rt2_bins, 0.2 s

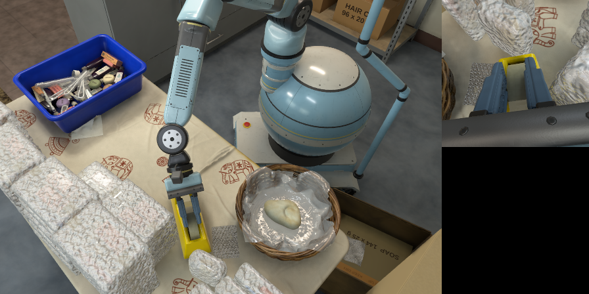R 497 830 130, -22 74 -64, 96 28 -1, 25. Camera 427 1258 1003, -1 -61 -79, -100 0 1

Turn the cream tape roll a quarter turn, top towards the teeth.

0 130 122 128 155 135 128 198
